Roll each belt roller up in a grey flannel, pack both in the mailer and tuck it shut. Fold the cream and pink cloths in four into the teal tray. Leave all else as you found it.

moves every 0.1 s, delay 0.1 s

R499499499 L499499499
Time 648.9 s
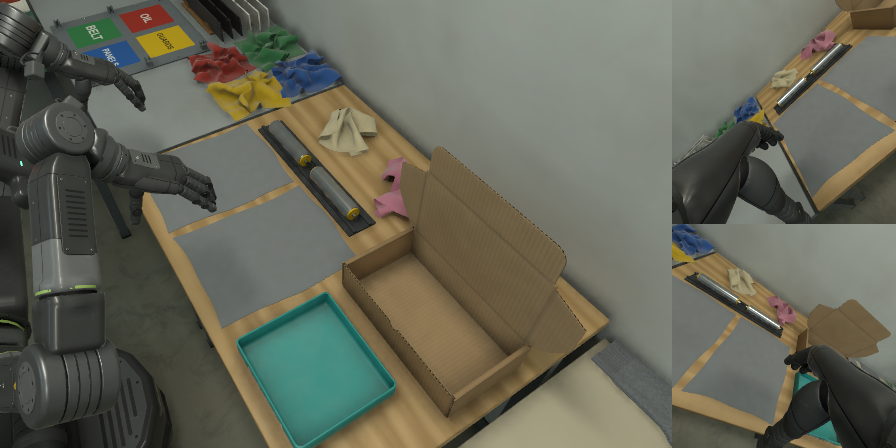C549 R433656394500600500591500542096t515488623i521606624m504606625r487607622l472604602e420648316 L384665468500600500409500458096t515512623i521394624m504394625r487393622l472396602e319656511

hold
R500500499 L500500500
Re500498499 Le499498501
hold
Re499495497 Le496495501
R499501500e500495496 Le495495501
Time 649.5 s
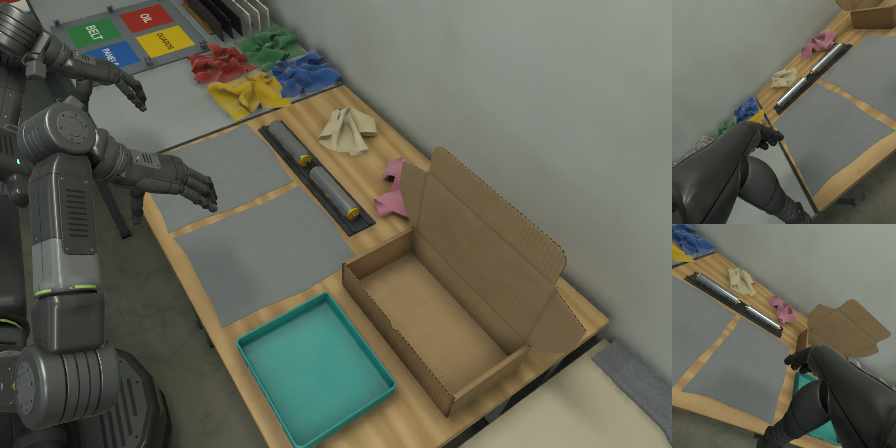C549 R433656394500600500591500542096t515488623i521606624m504606625r487607622l472604602e420647315 L384665468500600500409500458096t515512623i521394624m504394625r487393622l472396602e318655511

Re499492495 L499499499e494492501
Re499493495 L499501499e495493501
R500500499e498492495 Le494491501
Re498491494 Le493490501
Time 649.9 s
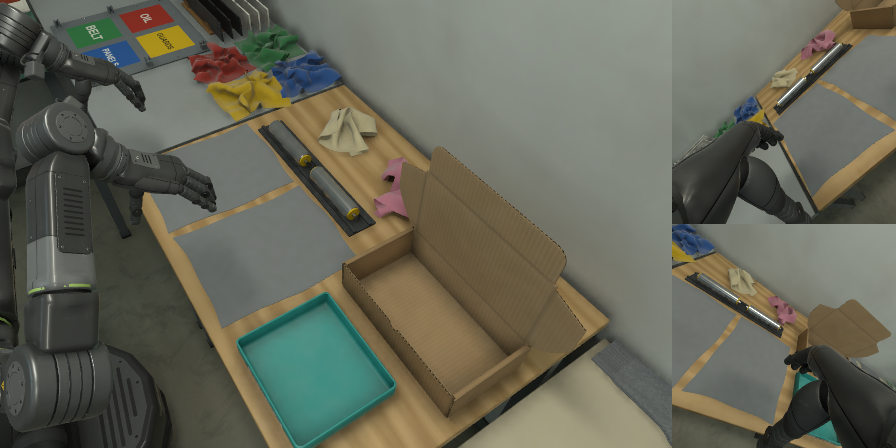C549 R433656394500600500591500542096t515488623i521606624m504606625r487607622l472604602e419643313 L384665468500600500409500458096t515512623i521394624m504394625r487393622l472396602e315652511

Re497489494 Le492489501
Re497488494 Le492488501
Re497488494 Le492487501
Re497486494 Le492486500
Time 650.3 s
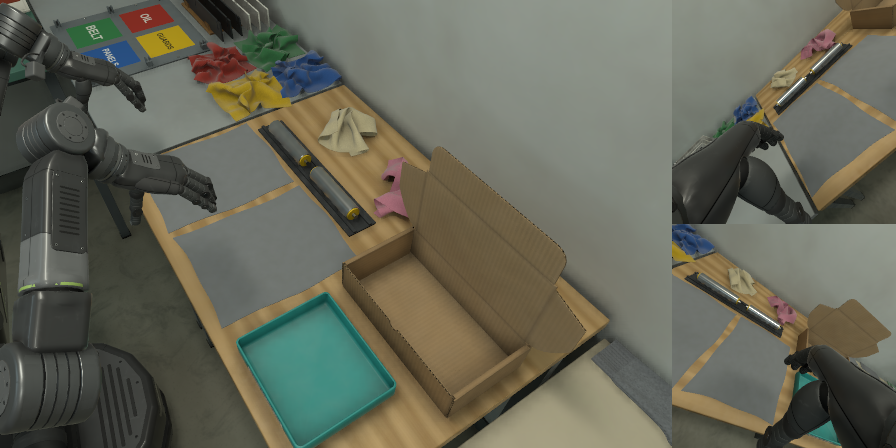C549 R433656394500600500591500542096t515488623i521606624m504606625r487607622l472604602e417638310 L384665468500600500409500458096t515512623i521394624m504394625r487393622l472396602e312646511

Re497486494 Le492486500
Re496485494 Le491485500
Re496485494 Le492484500
Re496484494 Le492483499
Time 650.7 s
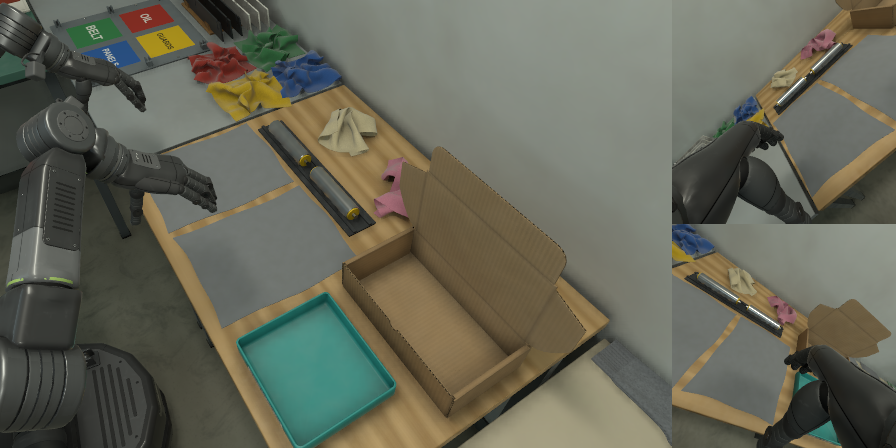C549 R433656394500600500591500542096t515488623i521606624m504606625r487607622l472604602e416632308 L384665468499600500409499458096t515512623i521394624m504394625r487393622l472396602e308640511

Re495483494 Le492482499
Re496484495 Le493483499
Re496484495 Le493483499
Re496484496 Le494484499
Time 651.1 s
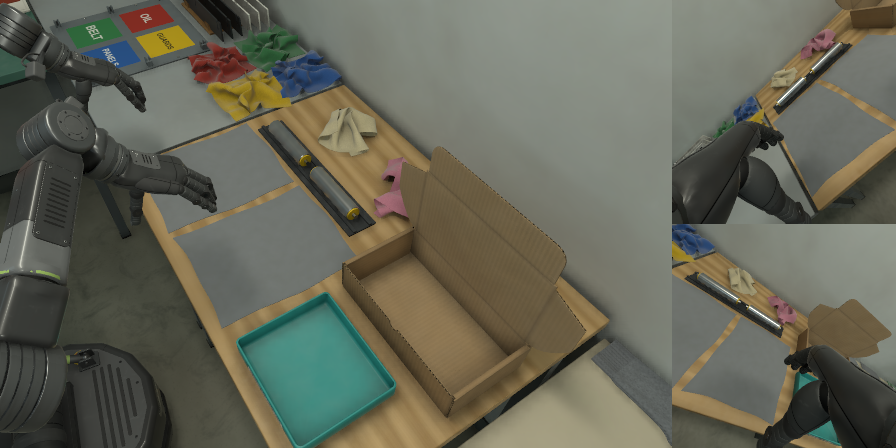C549 R433656394500600500591500542096t515488623i521606624m504606625r487607622l472604602e414625305 L384665468499600500409499458096t515512623i521394624m504394625r487393622l472396602e305633511

Re496485497 Le495484499
Re497486497 Le496485499
Re497486497 Le496485499
Re497485498 Le496485499
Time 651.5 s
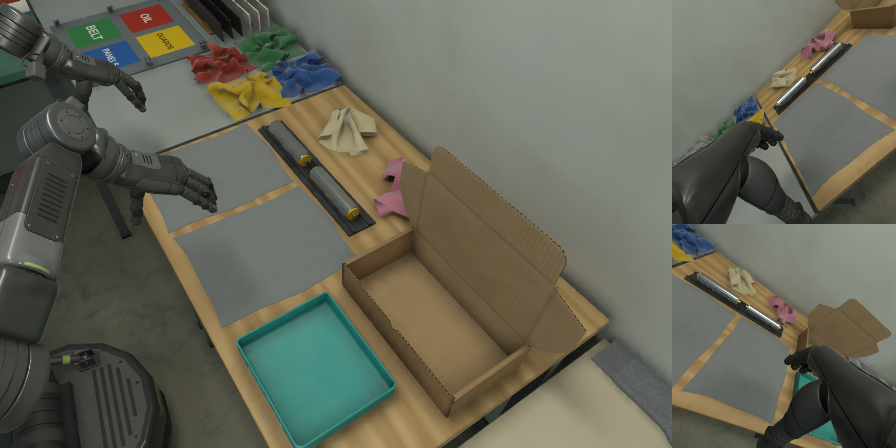C549 R433656394500600500591500542096t515488623i521606624m504606625r487607622l472604602e413618304 L384665468499600500409499458096t515512623i521394624m504394625r487393622l472396602e303626511

Re498486498 Le497485499
Re498485498 Le497484499
R499499499e498484498 Le497483499
Re498484499 Le498483499
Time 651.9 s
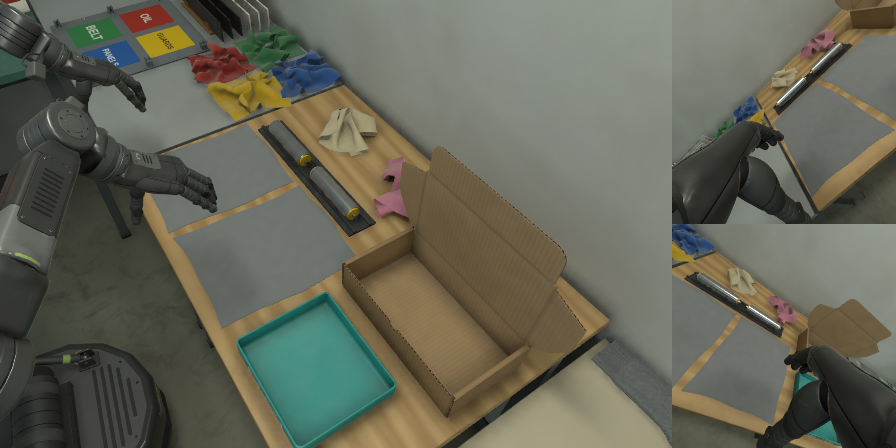C549 R433656394500600500591500542096t515488623i521606624m504606625r487607622l472604602e412612304 L384665468499600500409499458096t515512623i521394624m504394625r487393622l472396602e302619510

Re498484499 Le499484499
Re499485500 L499499499e499484499
Re499485500 Le499484499
Re499486500 Le500485499
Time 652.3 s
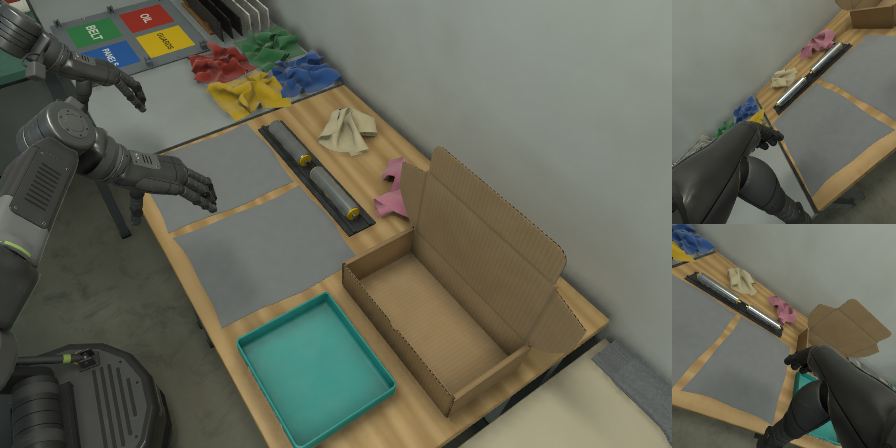C549 R433656394500600500591500542096t515488623i521606624m504606625r487607622l472604602e411605303 L384665468499600500409499458096t515512623i521394624m504394625r487393622l472396602e301612510

R499499499e500488500 Le500487499
Re500488500 L499498499e501488500
Re500487501 Le501486500
R499498499e500487501 Le502486499
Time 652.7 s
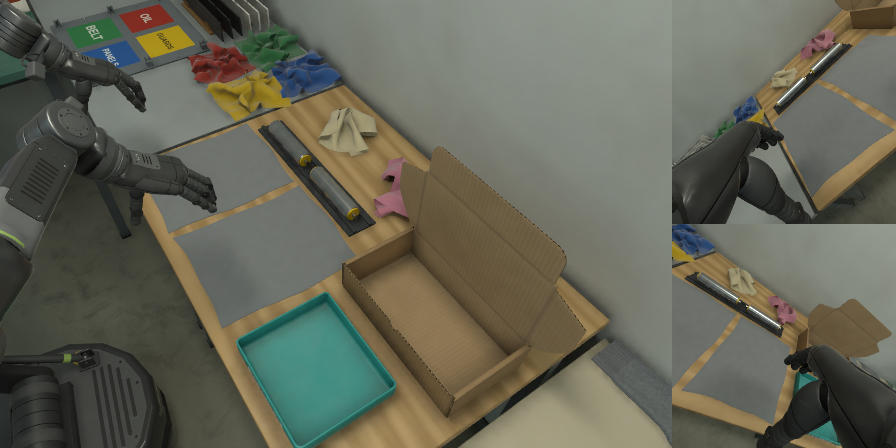C549 R433656394500600500591500542096t515488623i521606624m504606625r487607622l472604602e411600304 L384665468500600500409500458096t515512623i521394624m504394625r487393622l472396602e302607509

Re501488501 Le502487500
Re501488501 Le502487500
Re501490501 Le502489500
Re501493501 Le502492500
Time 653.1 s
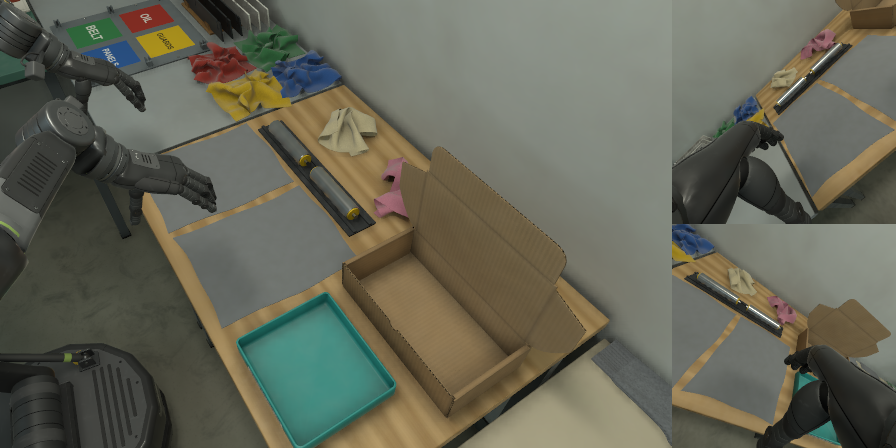C549 R433656394500600500591500542096t515488623i521606624m504606625r487607622l472604602e411595304 L384665468500600500409500458096t515512623i521394624m504394625r487393622l472396602e303602509

Re501494501 L499498500e501493500
Le502494499
hold
Re500496501 Le501496500
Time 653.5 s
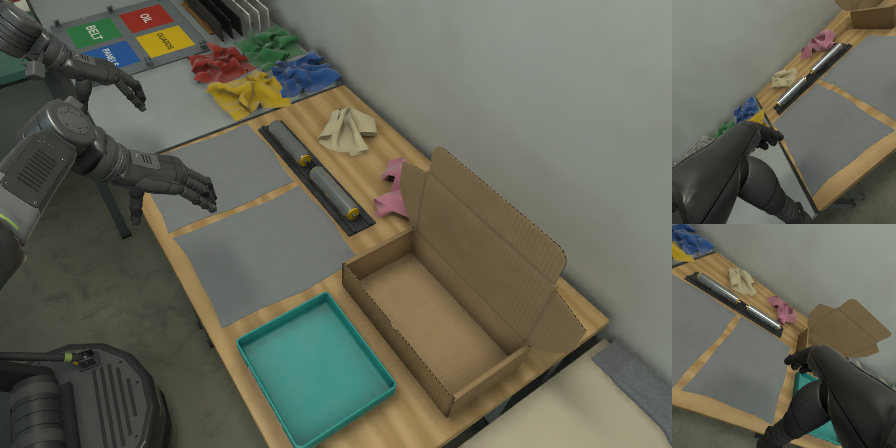C549 R433656394500600500591500542096t515488623i521606624m504606625r487607622l472604602e412593304 L384665468500600500409500458096t515512623i521394624m504394625r487393622l472396602e303599509

L499498499
R499497500e500496501 Le501496500
hold
hold
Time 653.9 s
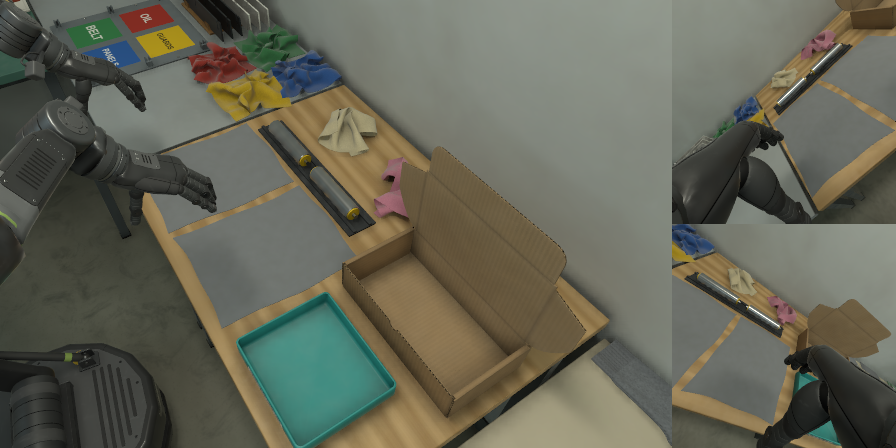C549 R433656394500600500591500542096t515488623i521606624m504606625r487607622l472604602e412592305 L384665468500600500409500458096t515512623i521394624m504394625r487393622l472396602e303598509

hold
hold
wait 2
R497499500501501502500
R494501501502501504500
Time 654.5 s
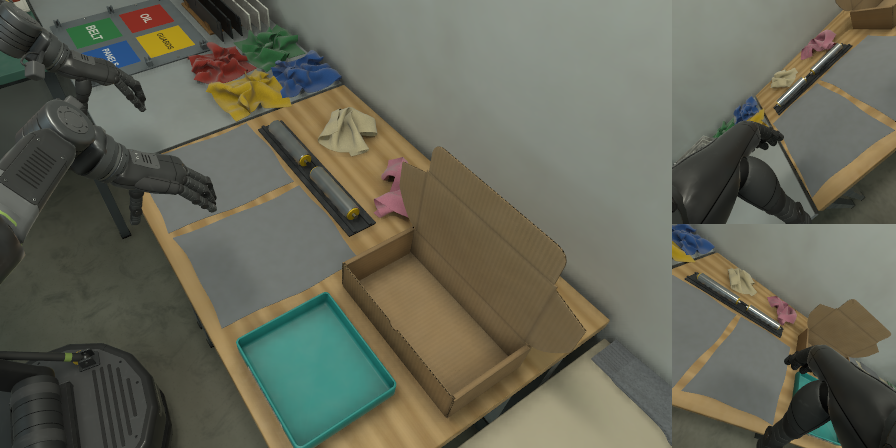C549 R433656394499600500591501542096t515488623i521606624m504606625r487607622l472604602e412592305 L384665468500600500409500458096t515512623i521394624m504394625r487393622l472396602e303598509

R491503501503502506500e500499499
R488503502504503509500e500499500
R485503504506504512500e499498499
R483504505506505514500e500502498
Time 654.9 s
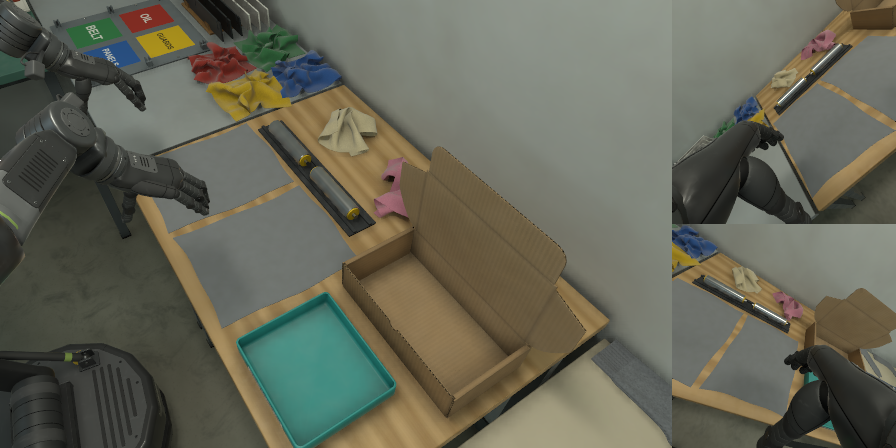C549 R428658395486599506592510538096t515488623i521606624m504606625r487607622l472604602e412592304 L384665468500600500409500458096t515512623i521394624m504394625r487393622l472396602e304598509

R480502506507507516500e500502499
R478501507508508518500e499499497
R475500509510509521500e499501498
R474497511510511523500e499500496
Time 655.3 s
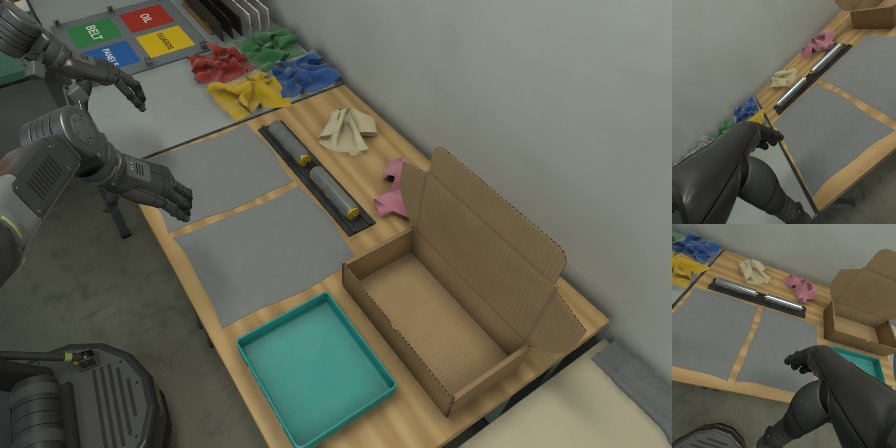C549 R418659399463591520590530530096t515488623i521606624m504606625r487607622l472604602e412592303 L384665468500600500409500458096t515512623i521394624m504394625r487393622l472396602e303598509

R474494512511513525500e499500496
R474491513511514527500e499501496
R475486515512516529500e499501496
R478482517512518530500e499501496
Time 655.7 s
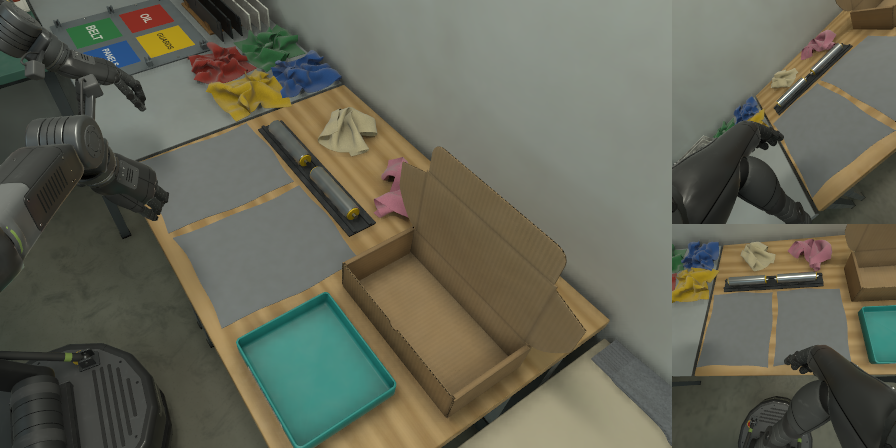C549 R406654406439566543578559520096t515488623i521606624m504606625r487607622l472604602e411593302 L384665468500600500409500458096t515512623i521394624m504394625r487393622l472396602e303598509

R482477518512520532500e499502496
R487473518512522534500e499504496
R493470519511524536500e499502495
R500468518511525536500e499502497
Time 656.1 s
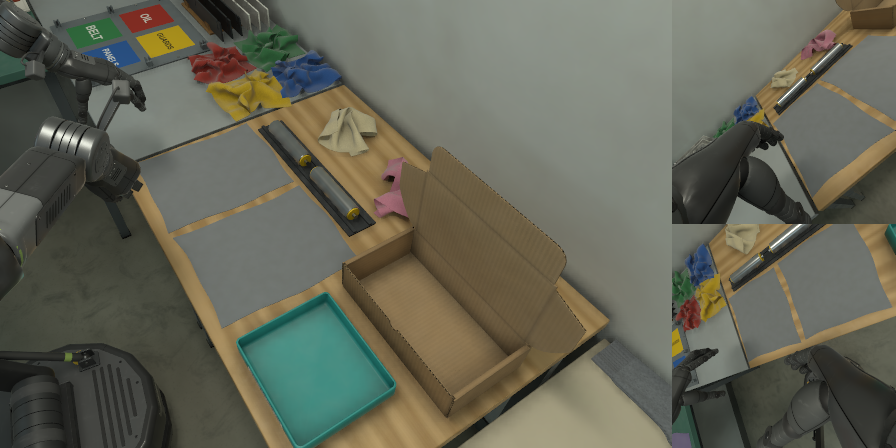C549 R401642415435525572546588512096t515488623i521606624m504606625r487607622l472604602e411593301 L384665468500600500409500458096t515512623i521394624m504394625r487393622l472396602e304598509

R507467517510526538500e499503495
R514468515510528539500e498502494
R522469512509529540500e498502495
R529473509508530541500e498502494
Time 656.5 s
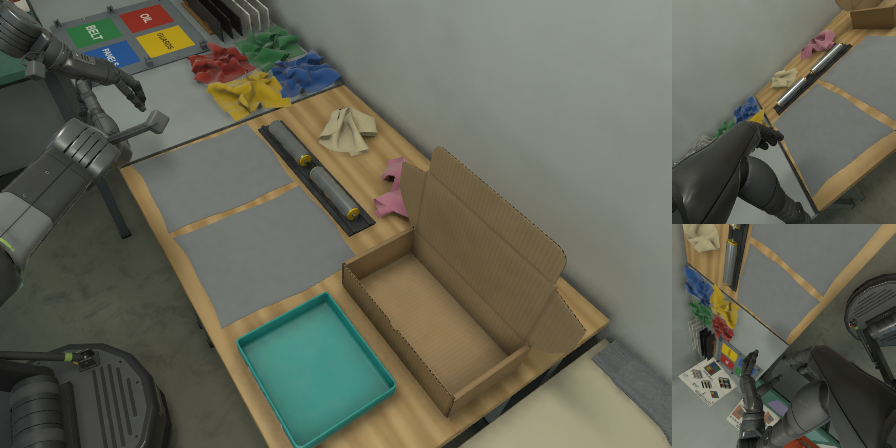C549 R408628423467484593498599516096t515488623i521606624m504606625r487607622l472604602e410594299 L384665468500600500409499458096t515512623i521394624m504394625r487393622l472396602e304598509

R537475507509532543500e499503496
R545481506509535547500
R554488505509539554500
R555496504510540557500
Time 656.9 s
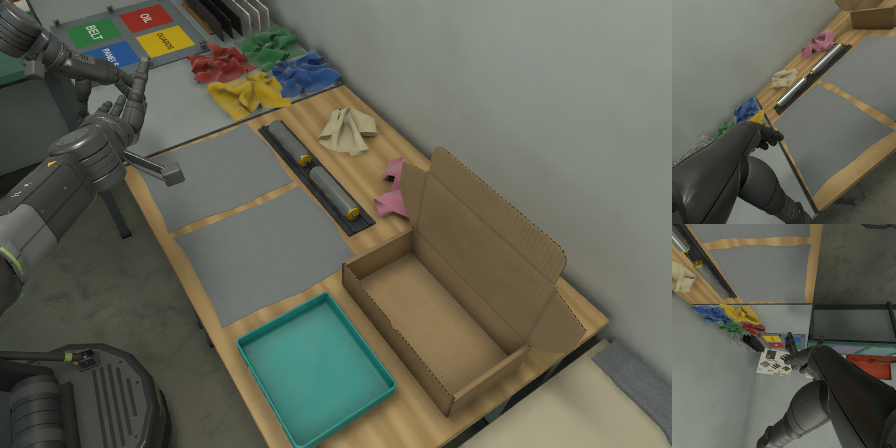C549 R430620426534473590449575542096t515488623i521606624m504606625r487607622l472604602e410595299 L384664468500600500409500458096t515512623i521394624m504394625r487393622l472396602e303598509

R550504501511539555500
R542511498512537552500e506511512
R535516494513536550500e506513513
R527519492514534548500e505512511
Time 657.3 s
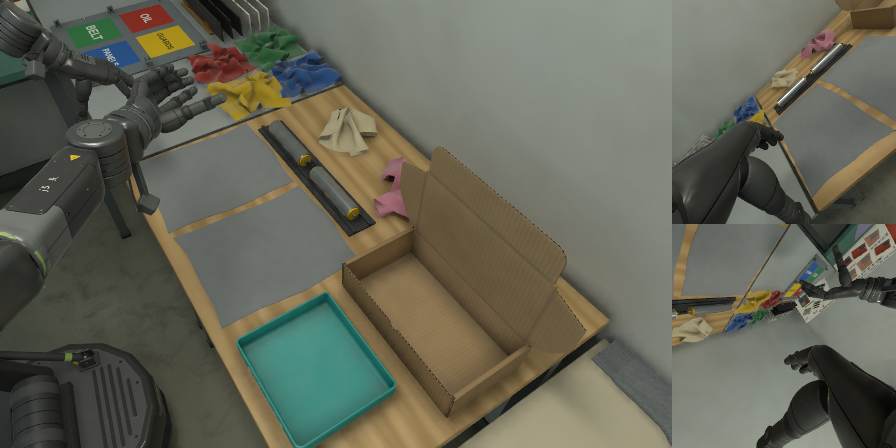C549 R451625424584509554445520581096t515488623i521606624m504606625r487607622l472604602e413600303 L384665468500600500409500458096t515512623i521394624m504394625r487393622l472396602e304598509

R522524490514533547500e505514513
R515526489514533544500e505514514
R510526488513533541500e504512512 Le500497500
R504527488513532538500e503512510
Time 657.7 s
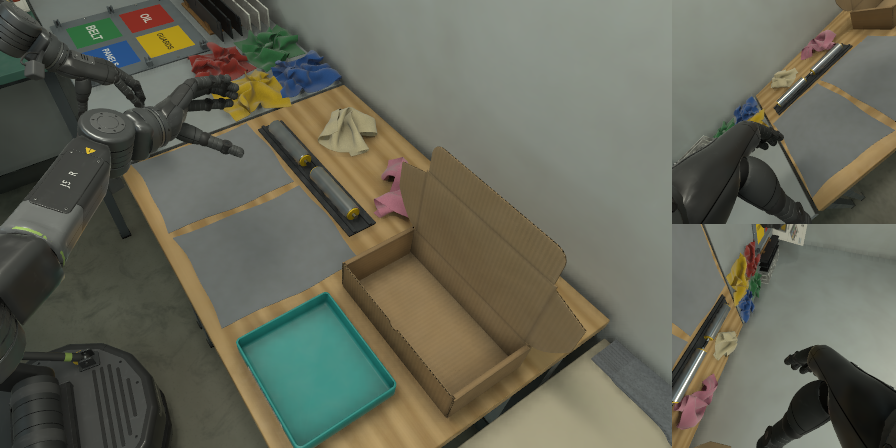C549 R458638419580557520491479597096t515488623i521606624m504606625r487607622l472604602e415605308 L384664468500600500409500458096t515512623i521394624m504394625r487393622l472396602e304597509

R500528488512531536500e503513510 Le500504500
R496523488511530532500e502511509
R493524488509528530500e502510509
R491520489508527526500e502507509
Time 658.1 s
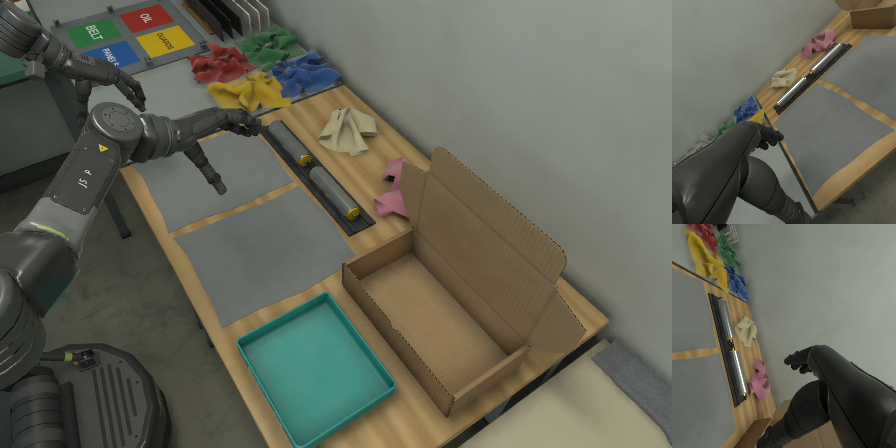C549 R456650413548588503544473585096t515488623i521606624m504606625r487607622l472604602e415610312 L384664468500600500409500458096t515512623i521394624m504394625r487393622l472396602e304597509

R490521490507525524500e501510507
R489515491506523520500
R490513491504521517500
R489515492502518516500
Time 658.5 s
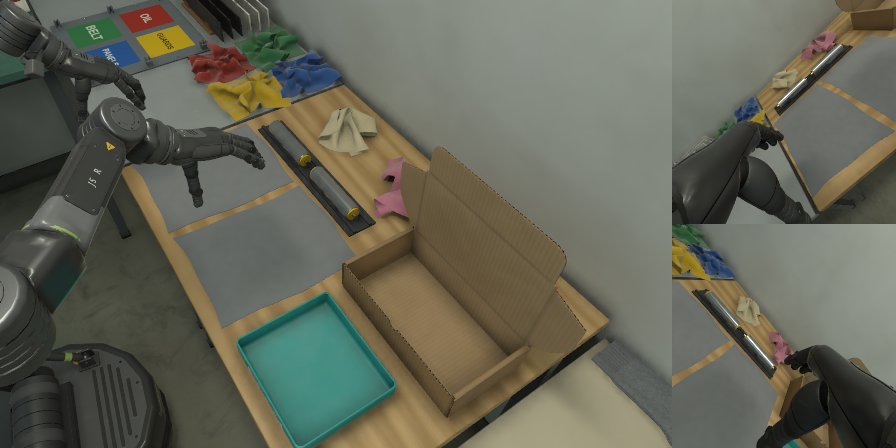C549 R451659409519598499577485562096t515488623i521606624m504606625r487607622l472604602e416614315 L384665468500600500409500458096t515512623i521394624m504394625r487393622l472396602e304597509

R490509494502515513500
R491507495502513510500
R493506495501510508500
R495503496500507505500
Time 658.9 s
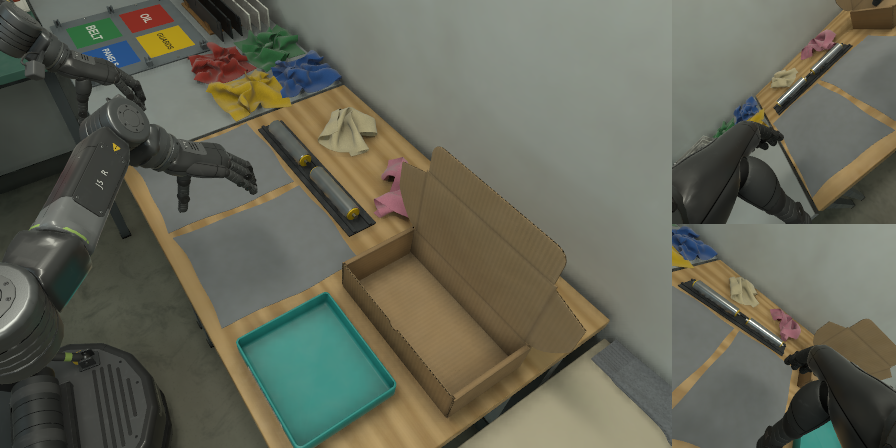C549 R447663407503600500589497546096t515488623i521606624m504606625r487607622l472604602e416616316 L384665468500600500409500458096t515512623i521394624m504394625r487393622l472396602e304597509

R497502497500504503500
hold
hold
R499498499500500500500
hold
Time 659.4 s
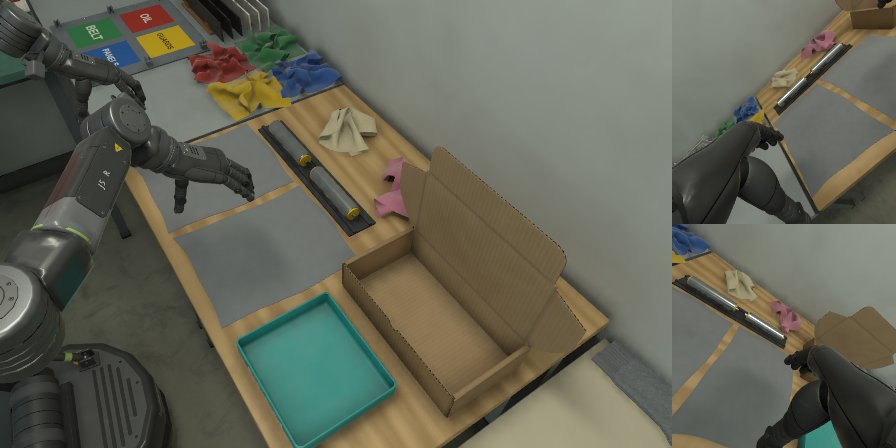C549 R446663407500600500591500542096t515488623i521606624m504606625r487607622l472604602e416616317 L384665468500600500409500458096t515512623i521394624m504394625r487393622l472396602e304597509

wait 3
R499499499
R498498499
hold
hold
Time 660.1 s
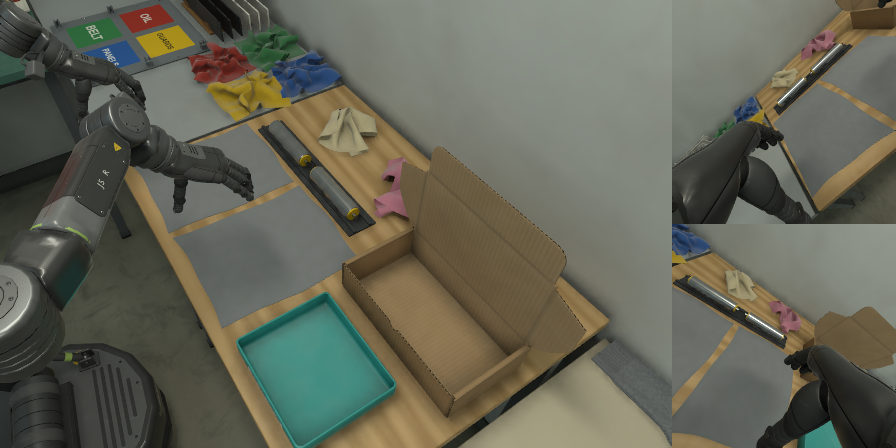C549 R446663407500600500591500542096t515488623i521606624m504606625r487607622l472604602e416616317 L384665468500600500409500458096t515512623i521394624m504394625r487393622l472396602e304597509

hold
B502499501
B510496505
B522492512
B535488519
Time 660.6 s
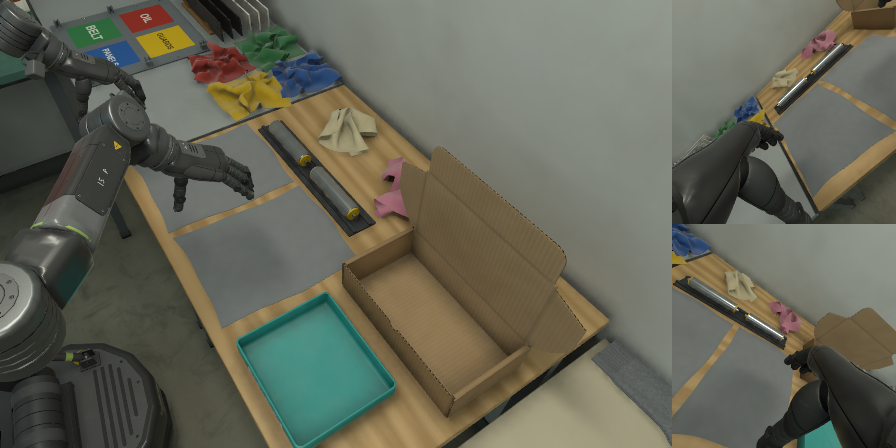C549 R447662408500600500590500543096t515488623i521606624m504606625r487607622l472604602e422616319 L385664469500600500410500457096t515512623i521394624m504394625r487393622l472396602e306597509

B544484523
B549482526
R502501499 B551482527
B548483526
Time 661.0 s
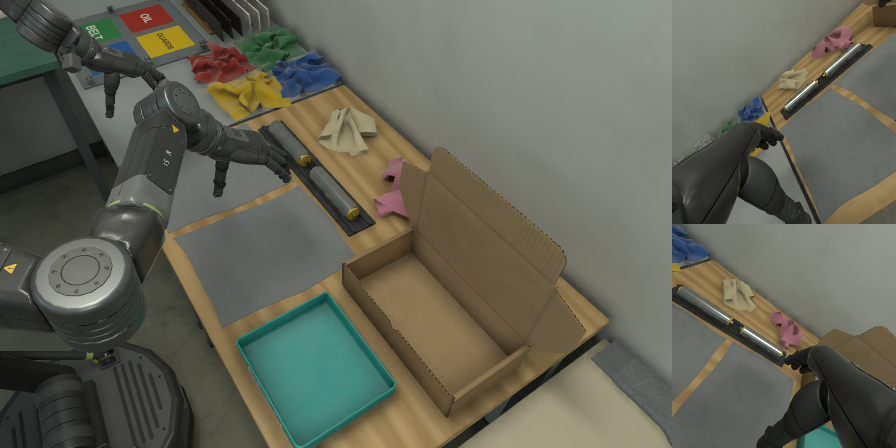C549 R467663420500600500587500550096t515488623i521606624m504606625r487607622l472604602e448616330 L401665477499600500413499451096t515512623i521394624m504394625r487393622l472396602e318597511

B541486522
B531489517
B520493511
hold
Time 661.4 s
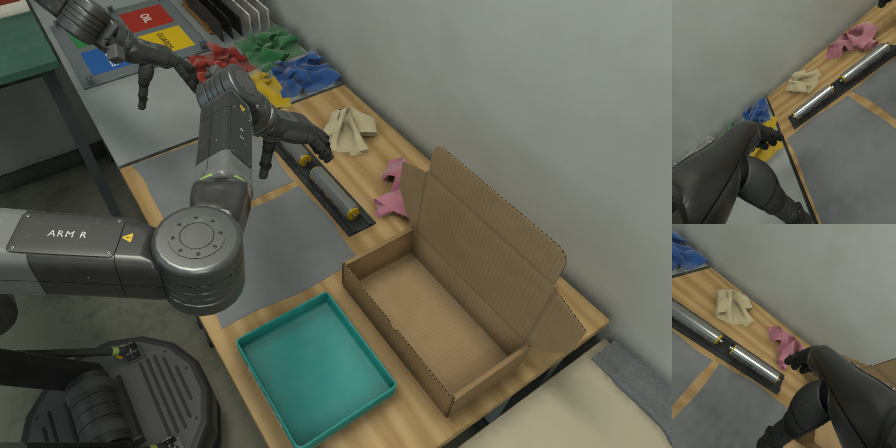C549 R482663432500600500584500555096t515488623i521606624m504606625r487607622l472604602e465616338 L412665484499600500416499445096t515512623i521394624m504394625r487393622l472396602e325597513

hold
hold
hold
hold
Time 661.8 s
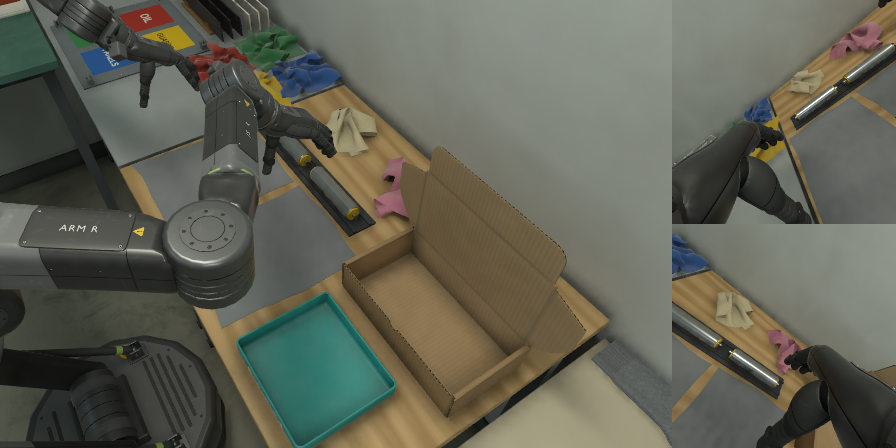C549 R480662432500600500583500555096t515488623i521606624m504606625r487607622l472604602e465616339 L410664484500600500416500445096t515512623i521394624m504394625r487393622l472396602e325597513

hold
hold
hold
hold
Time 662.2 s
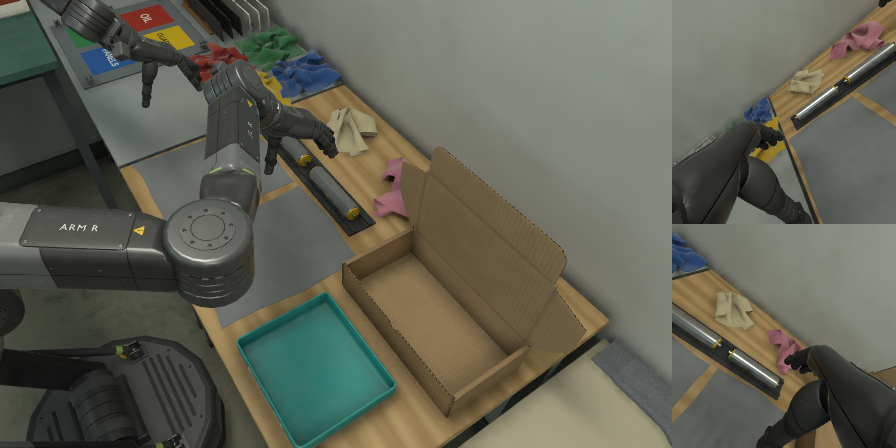C549 R482663433500600500583500555096t515488623i521606624m504606625r487607622l472604602e465616339 L412665485499600500416499445096t515512623i521394624m504394625r487393622l472396602e326597513

hold
R501502501t500501500i500499500m500499500r500499500l500499500 L506502500t500499500i500501500m500501500r500501500l500501500
R504506503t500504501i500498501r500496500l500498501 L513505501t500496501i500502501r500504500l500502501
R505510505t500512503i500494502m500496500l500498501 L519508501t500487503i500506502m500504500l500502501
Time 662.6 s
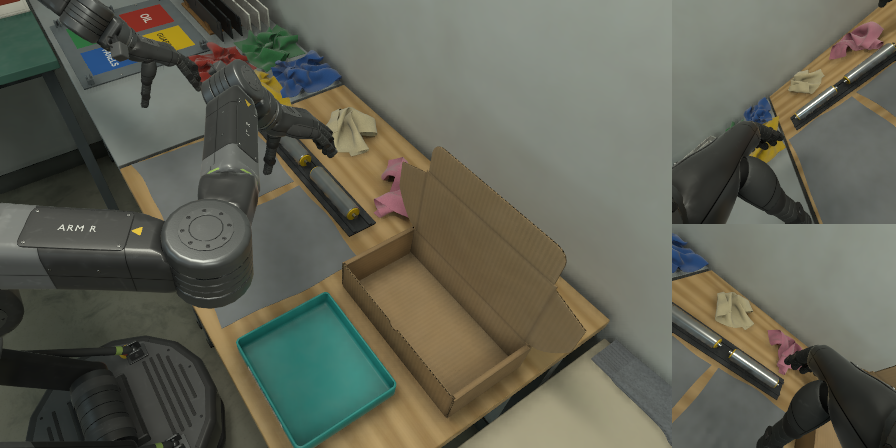C549 R482664433500600500583500555096t515489623i521605624m504606625r487606622l472603603e465617340 L413665485500600500417500445096t515511623i521395624m504394625r487394622l472397603e328598513

R506511506t500504501i500496501m500497500r500498500l500500501 L523510501t500497501i500504501m500503500r500502500l500500501
R506512506t500503501m500500501r500498500l500498501 L526511501t500497501m500500501r500502500l500502501
R507513507t500504501i500498501m500500501r500496500l500496502 L529512502t500496501i500503501m500500501r500504500l500503502
R507514508t500500499i500502499m500495500l500499501 L532514502t500500499i500498499m500505500l500501501e530504494
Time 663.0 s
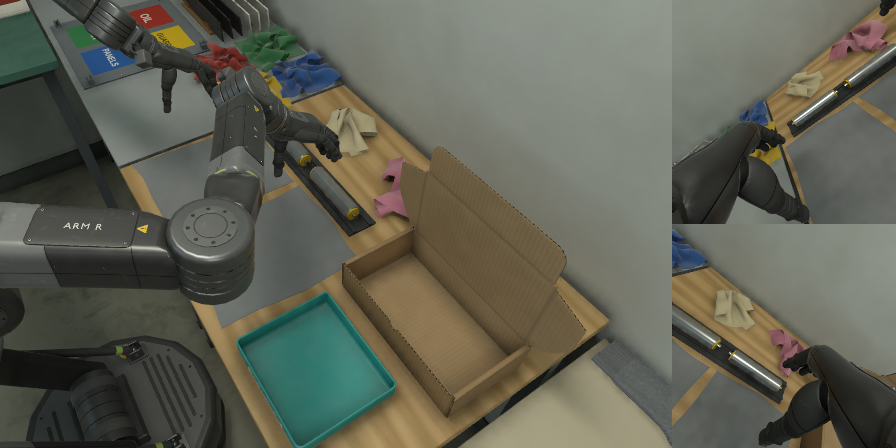C549 R485669436500600500583500555091t515495625i521597627m504604626r488602622l472600605e464619343 L423670486499600500416499445091t515505625i521403627m504396626r488398622l472400605e339600512

R508515509t500501499m500497499r500496500l500499500 L534515503t500499499m500503499r500504500l500501501
R509517509i500499499m500497499 L535516503m500503500
R509517510t500502500i500497500m500496500r500497500l500499501 L536516503t500498500m500504500r500503500l500503501
R509517509t500502500i500497500m500495500 L536516503t500498500i500496498m500505500l500502501
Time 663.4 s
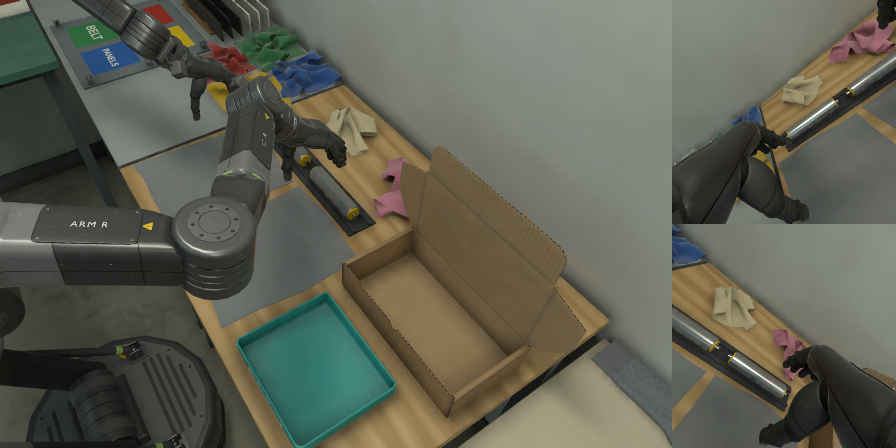C549 R488676440500600500583501555087t515497624i521598626m504600625r488598622l473595607e464623347 L438677487499600500417499445086t515503624i521404627m504400626r488402622l472402606e352603508

R509517510t500507501m500498500r500497500l499500500 L536515503t500496500i500499498r500504500l500501500e530511486
R509517509t500517501i500494501m500497500r500497500 L535515503t500499500i500492498m500499500r500501500e530511485
R508515509t500503500i500497500m500495500r500496500e497505513 L533514503t500492501i500498500m500502500r500501500l500501501e527511483
R507515508l500498501 L531514503t500498500i500499499r500502500l500503502e525512484
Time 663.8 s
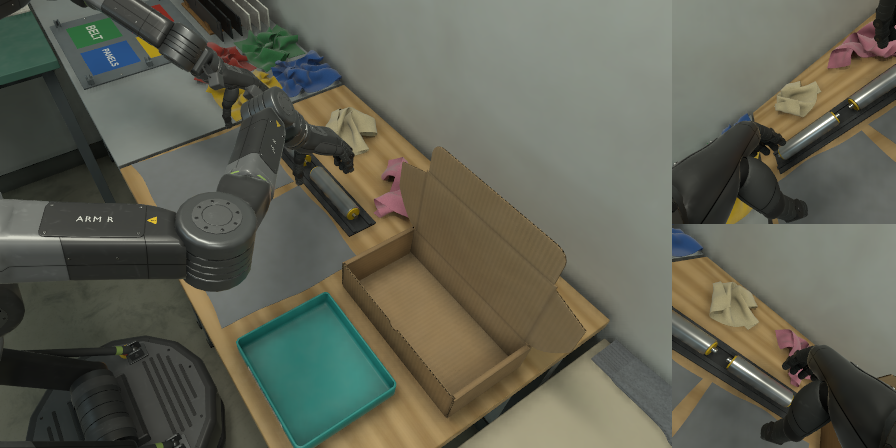C549 R493684444500600500583500555072t515508626i521593626m504595625r488594622l472595607e462626352 L453684489499600500416499445083t515500625i521400626m504404626r488405622l472404606e365608502

R507511508t500495499i500500499m500495500r500496500l500496501 L529511503t500497500i500508500m500505500r500505500l500505502
R506513506t500499499i500498499 L525511502t500499499i500510499m500505500l500502501
R505511505t500503500m500496500r500496500l500497501 L521510502501500499500t500497500i500509500m500505500r500505500l500503501
R504507505t500502500i500496500 L517507501i500503500m500504500
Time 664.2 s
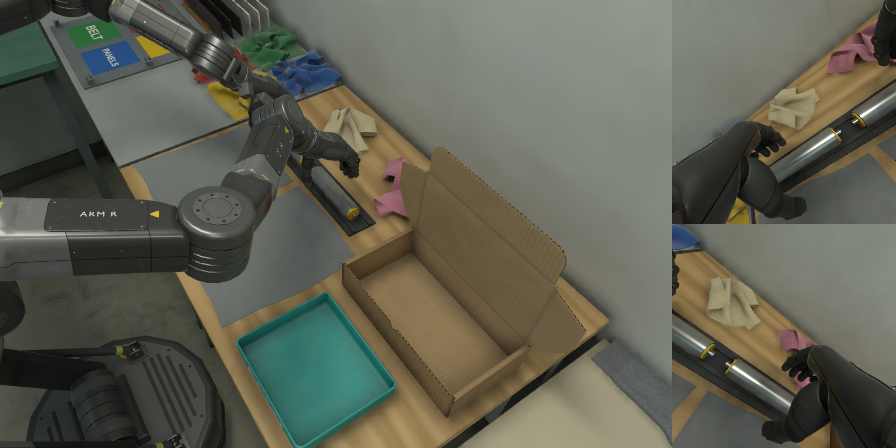C549 R496690447500600500583501555071t515504624i521591625m504590625r488590622l472591608e461628357 L465690490499600500416499445072t515496625i521409626m504409625r488410622l473409609e373613495

R502504503t500506500 L512504501t500497500i500501500m500501500
R501502501t500501500 L506501500t500492500i500503500m500502500
Rt500504500i500497500m500498500 Lt500501500i500499500m500501500
Rt500498500i500499500m499500500 Lt500495500i500503500m500503500
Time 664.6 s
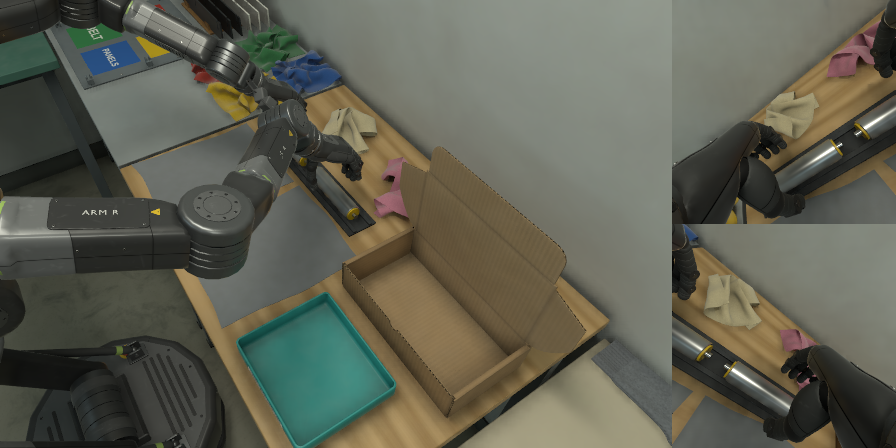C549 R497692449500600500583500555064t515508625i521588625m504587625r488588622l472590609e460629358 L470692491500600500416500445063t515490625i521413626m504412625r488412621l472410609e376615493

Rm500501500 Lt500504500i501500500m500501500
Ri500501500m500501500 Li500501500
Lm500499500
hold
L498498499
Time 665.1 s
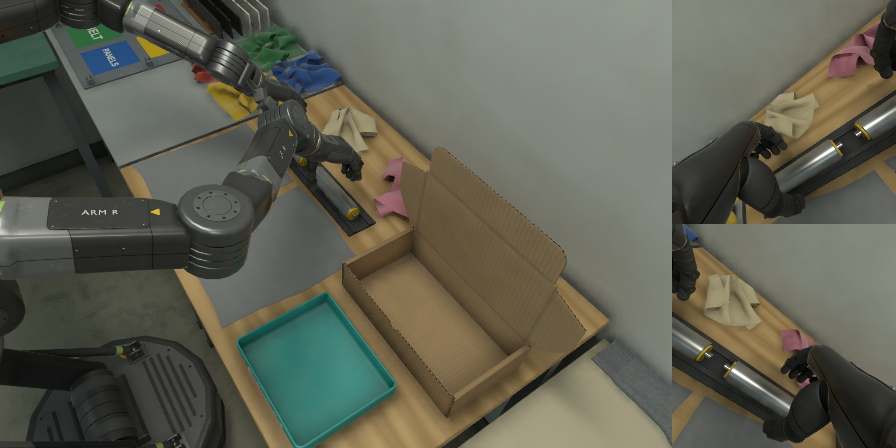C549 R497692449500600500583500555066t515507625i521587625m504588625r488588622l472590609e460629358 L470692491500600500416500445066t515493625i521413626m504413625r488412621l472410609e376615493

hold
hold
hold
R501504501500501500500t500501500r500499500l500499500 L501504502t500499500i500501500m500501500r500501500l500501500
R503509502t500505500i500497500m500499500r500498500l500498501 L503510503500501500500t500497500r500502500l500502500
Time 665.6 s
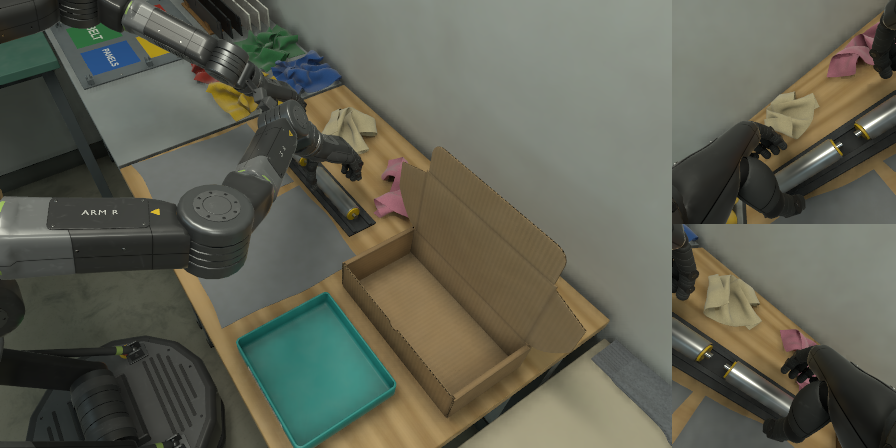C549 R497693449500600500584500555066t515507625i521587625m504588625r488588622l472590609e460630359 L470692491500600500416500445066t515493625i521413626m504413625r488412621l472410609e376615493

R503513503t500502500i500498500m500498500 L504515503t500499500m500502500
R503513502t500504500i500498500r500498500l500497500 L504515502t500497500i500501500r500502500l500502500
R502513502t499500500i500499500m500498500l501499500 L502514501t500490500i500506500m500504500r500502500
R500512500t500503500i500498500m500499500r500497500l500498500 L500511500t500497500i500504500r500503500l500502500
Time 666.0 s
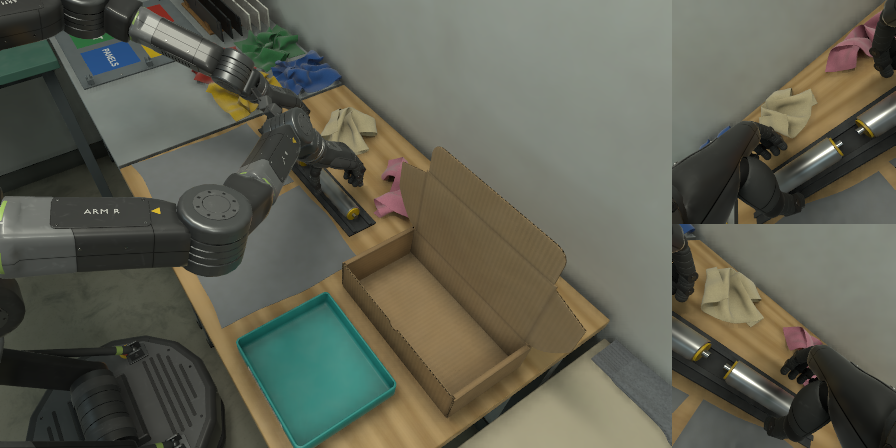C549 R499699450500600500584500554060t515510625i521585625m504586625r488585622l472587609e458633362 L472699492500600500416500446059t515489625i521415626m504415625r488415621l472413609e378620490

R499510499t500509500i500495500m500498500 L499510499t500496500e504505495
R499509499t500502500i500497500m500496500r500497500l500497500 L499509500t500502500i500501500m500502500l500503500
R499507500t500504500i500497500m500497500 L499507500r500502500l500502500
R499505500t500497500i501500500m500498500 L499505500
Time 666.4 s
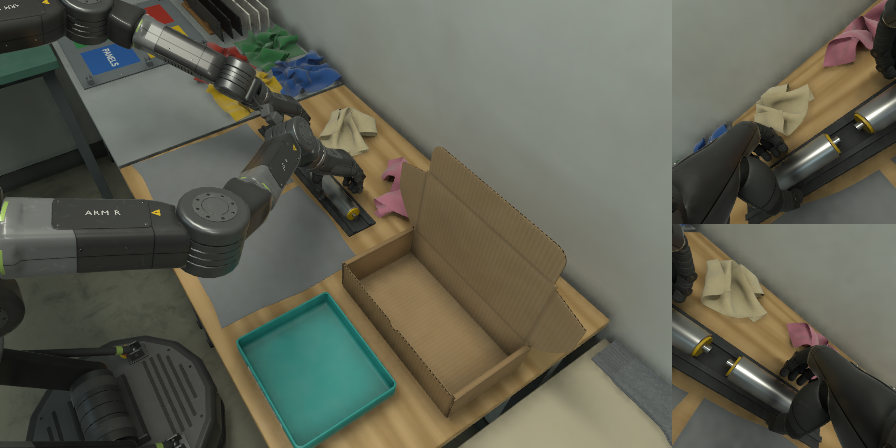C549 R499703450500600500584500554052t515515625i521581625m504582625r488582622l472584610e457635363 L472703492500600500416500446054t515487625i521418626m504418626r488417622l472416609e379622489

R499502500m500499500 L499502500
Ri500501500
L499499499
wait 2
Rt500505500i500494500m500494500r500494500l500495500 Lt500495500i500505500m500506500r500506500l500506500
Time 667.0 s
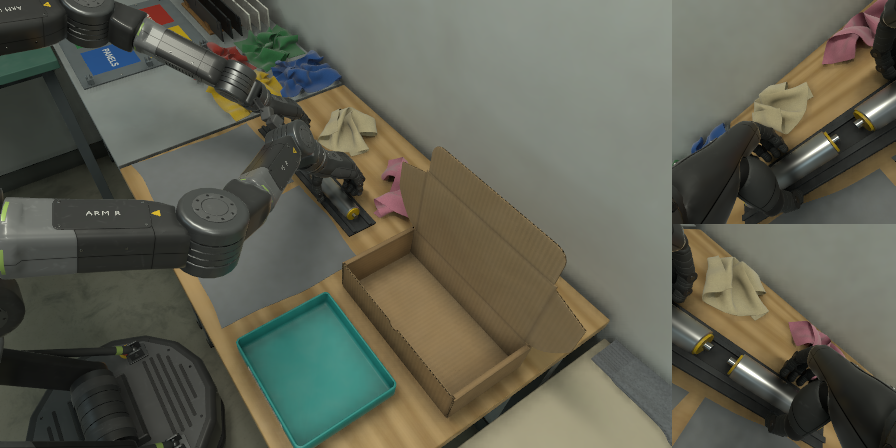C549 R499704450500600500584500554054t515513625i521582625m504581625r488582622l472584609e457635363 L472704492500600500416500446054t515488625i521419626m504418626r488418622l472416609e379622489

Rt500511500i500489500m500489500r500489500l500490500 Lt500489500i500511500m500512500r500511500l500512500
Rt500511500i500488500m500488500r500488500l500489500 Lt500489500i500512500m500512500r500512500l500513500
Rt500511500i500488500m500488500r500488500l500489500 Lt500489500i500512500m500512500r500512500l500511500
Rt500504500i500494500m500495500r500495500l500496500 Lt500496500i500506500m500506500r500505500l500505500
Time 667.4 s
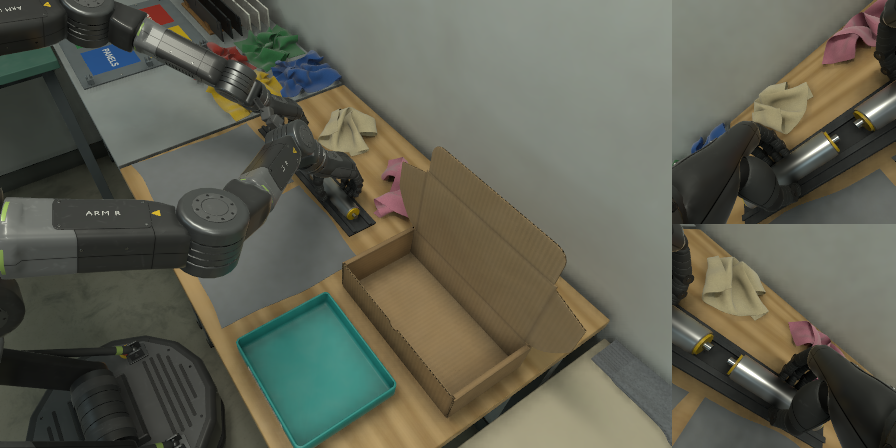C549 R499704450500600500584500554033t515522625i521570626m504570626r488570622l472572609e457635363 L472704492500600500416500446033t515478625i521430626m504430626r488431622l472430609e379622489

Rt500506498i500497499m500499499r500499500l500495500 Lt500494498i500504499m500502499r500501500l500504500
Rt502519494i500493497m500497497r500497499 Lt501481494i500508497m500503497r500502499
Rt503530490i499487496m500494497r500496499 Lt502470490i500513496m500506497r500504499
Rt503530489i499485495m500492497 Lt503470490i500515495m500508497
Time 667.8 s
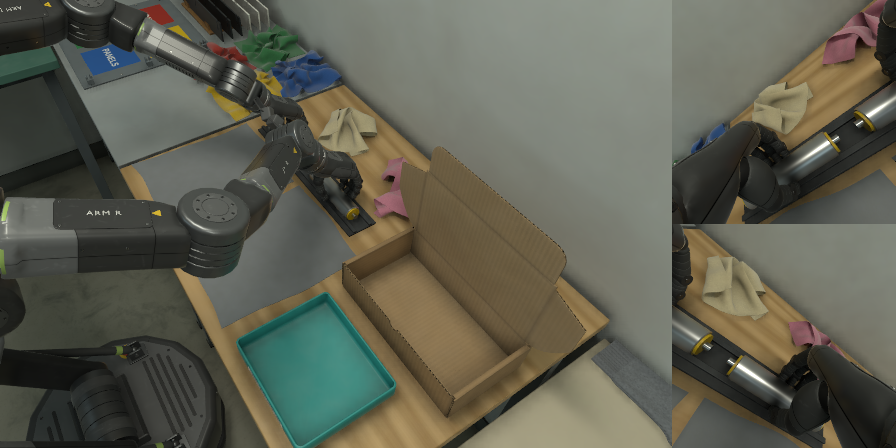C549 R499704450500600500584500554031t515524624i521569625m504570625r488570622l472568610e457635363 L472704492500600500416500446030t515476624i521431625m504431625r488431622l472434609e379622489

Ri499484495m500491497r500494498 Lt503469490i500517495m500509497
Rt503530489i500482495m501490497l500498500 Lt503469489r500505498
Li499517495
Rr501495499 Lt503470489i499516495
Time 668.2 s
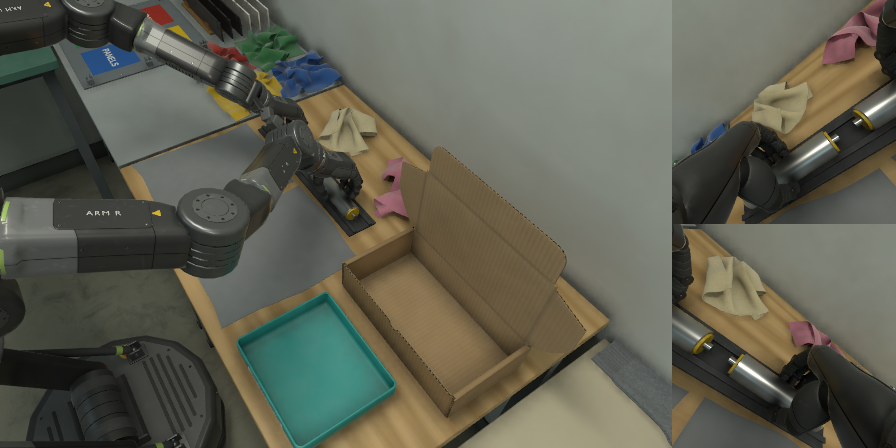C549 R499704450500600500584500555030t516525624i521569625m504570625r487569622l472566610e457635363 L472704492500600500416500446030t516476624i521431625m504431625r487431621l472434609e379622489

Rm500490497 Lt502471490
hold
Lt502473491i500516495r501504499
R498497500t502529490 L499497499
Lt502474492i499515496m500508498
Lr500503499
